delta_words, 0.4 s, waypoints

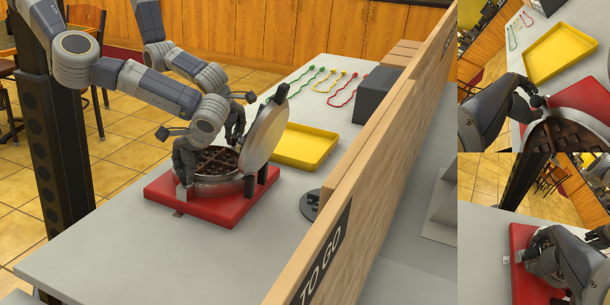R -94 579 963, 0 100 0, -46 0 89, 35, tips 16 22 124, 23 72 125, 6 72 126, -9 40 65, -21 39 57. L 29 579 1187, 0 100 0, -45 0 -89, 36, tips 15 -22 124, 24 -72 125, 7 -72 125, -10 -41 64, -22 -40 58. Base. Camera 1484, 1 47 88, 100 -3 0

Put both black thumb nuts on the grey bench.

R down 1 away 1 cw 13 open 1t500500500i500500500m499500500r500500501l500500502 L right 1 cw 13 close 1t500500500i500500500m501500500r500500501l500500501 B500500500
